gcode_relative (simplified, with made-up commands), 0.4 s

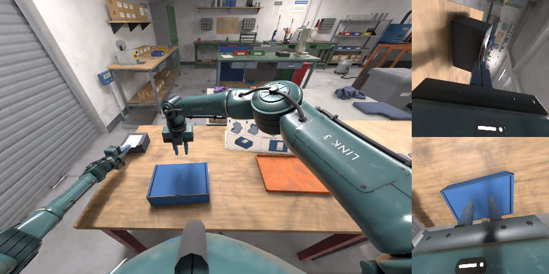R 527 69 185, 0 -1 -100, -1 -100 1, 30. L 677 379 84, 95 -21 -21, 21 -1 98, 0. Base. Head -4 40. Camera 114 -6 606, 76 -5 -64, -7 -100 0

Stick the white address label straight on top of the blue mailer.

T2 G91 G1 X-8.0 Y0.7 Z29.3
